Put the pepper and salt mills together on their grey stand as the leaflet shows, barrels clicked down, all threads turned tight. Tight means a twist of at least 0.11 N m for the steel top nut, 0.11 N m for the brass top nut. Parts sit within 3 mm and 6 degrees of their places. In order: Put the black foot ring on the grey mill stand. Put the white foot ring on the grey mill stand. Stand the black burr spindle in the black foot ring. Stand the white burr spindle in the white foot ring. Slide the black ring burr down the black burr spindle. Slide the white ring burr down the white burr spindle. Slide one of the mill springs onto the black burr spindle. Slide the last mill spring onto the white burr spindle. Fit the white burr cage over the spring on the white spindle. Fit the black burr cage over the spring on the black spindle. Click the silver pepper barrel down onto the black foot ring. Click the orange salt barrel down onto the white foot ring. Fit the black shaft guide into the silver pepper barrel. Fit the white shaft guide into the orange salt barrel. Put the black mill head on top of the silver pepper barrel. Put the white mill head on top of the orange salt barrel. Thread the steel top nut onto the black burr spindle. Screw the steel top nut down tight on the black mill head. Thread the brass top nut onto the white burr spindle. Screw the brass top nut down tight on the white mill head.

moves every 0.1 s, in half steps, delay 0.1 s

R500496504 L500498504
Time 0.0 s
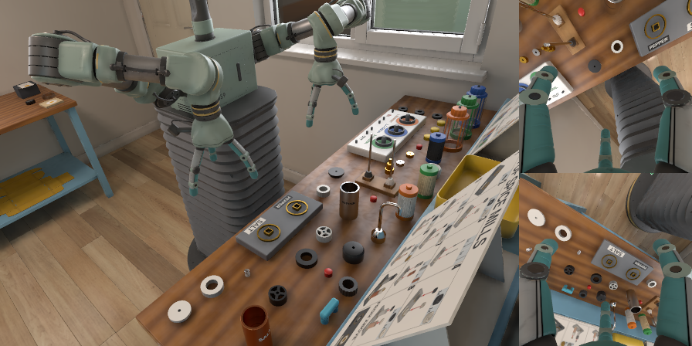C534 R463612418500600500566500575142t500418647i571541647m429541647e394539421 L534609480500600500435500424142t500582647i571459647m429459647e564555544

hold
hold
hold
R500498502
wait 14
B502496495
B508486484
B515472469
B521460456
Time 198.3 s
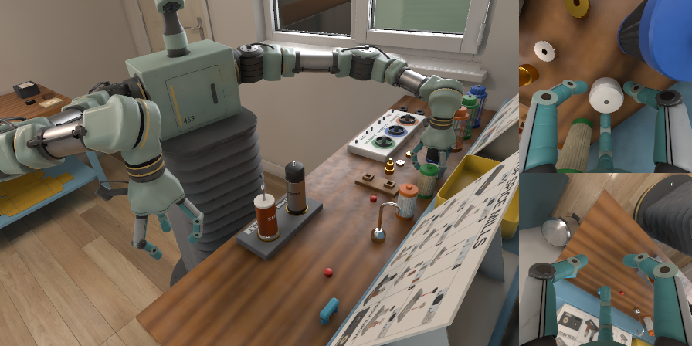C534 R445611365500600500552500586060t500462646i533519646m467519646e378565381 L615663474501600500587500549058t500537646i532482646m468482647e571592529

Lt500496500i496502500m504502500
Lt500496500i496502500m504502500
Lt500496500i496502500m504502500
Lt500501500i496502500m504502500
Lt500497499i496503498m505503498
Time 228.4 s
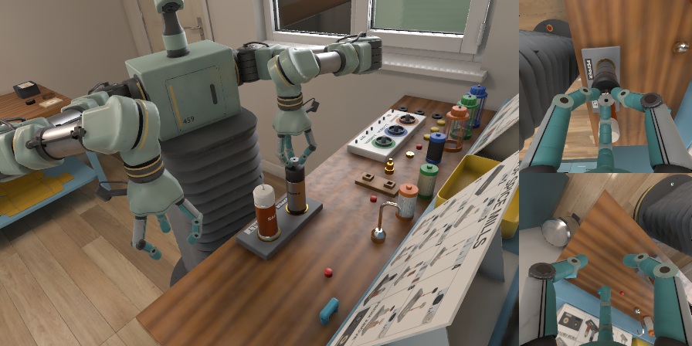C534 R445611365500600500552500586060t500462646i533519646m467519646e378565381 L508622441500600500593500463018t500518646i514491646m485492646e560573486

L498498502500650500500
L500498502498650500500
L498498502500650500500
L500498504500650502500
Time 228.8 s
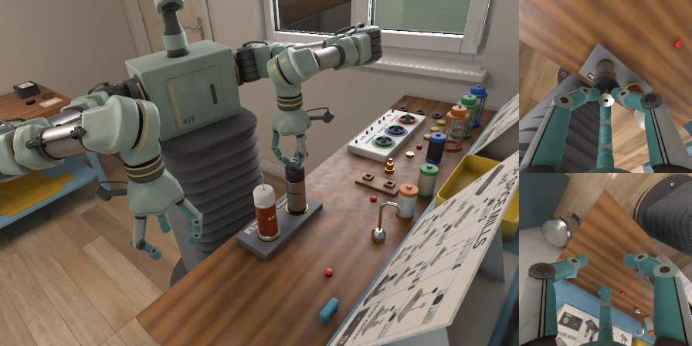C534 R445611365500600500552500586060t500462646i533519646m467519646e378565381 L508622440500600500524500403018t500518646i514491646m485492646e559566488

L498498502500650500500
L500498502500650500500i490510494
L498498502500650500500
L500498502500650500500
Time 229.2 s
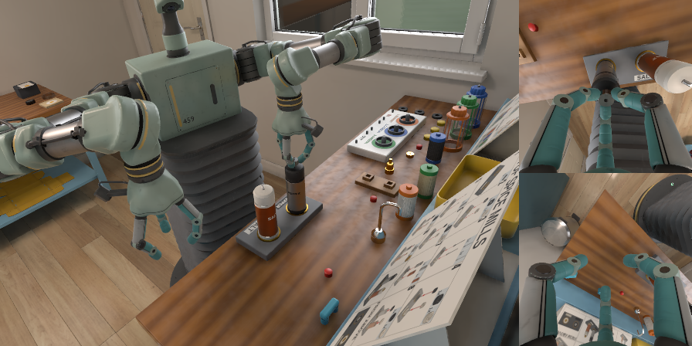C534 R445611365500600500552500586060t500462646i533519646m467519646e378565381 L507622440500600500453500412018t500518646i514491646m485491646e559562488

L500498502500650500500
L500498502500650500500
L498498504500650500500
L498498504500650500500
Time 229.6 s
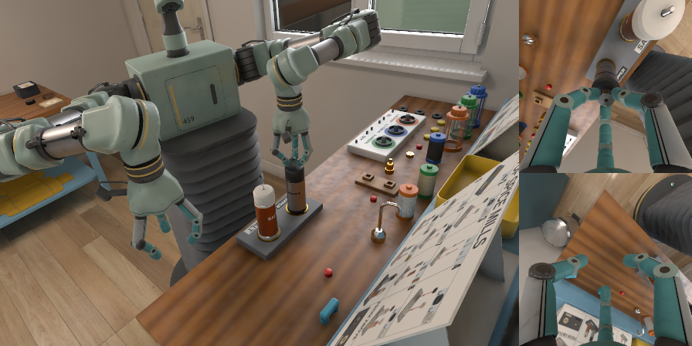C534 R445611365500600500552500586060t500462646i533519646m467519646e378565381 L507622440501600500401501487018t500518646i514491646m486491646e557557489

L498498502500650500500
L498498502500650500500
L500498502500650500500
L500498502500650500500
